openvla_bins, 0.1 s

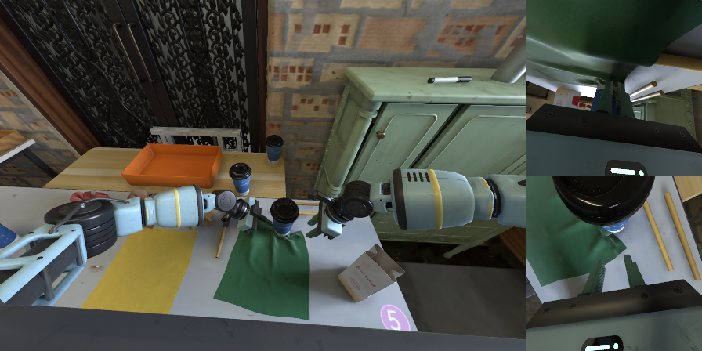R 161 179 589, -36 58 73, 27 -68 68, 35. L 19 185 657, 71 51 48, 7 -73 68, 9. Base. Head 3 45. Camera 629, 0 -71 -71

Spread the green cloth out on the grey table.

128 128 128 128 128 128 81 128 128 128 128 128 128 21 128 128 128 128 128
